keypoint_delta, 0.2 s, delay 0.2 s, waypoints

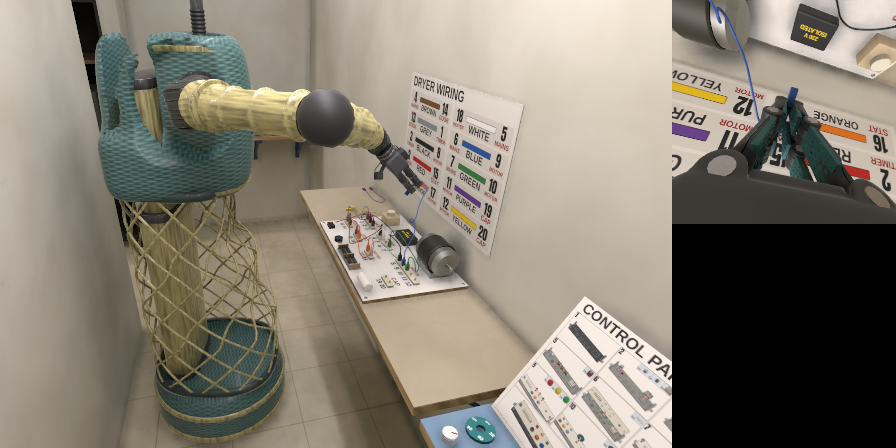R 275 502 1321, 66 73 17, -26 1 97, 7. Base. Camera 1589, 2 45 90, 100 -3 0

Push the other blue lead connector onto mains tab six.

R439633486527466513529466505 B500500500
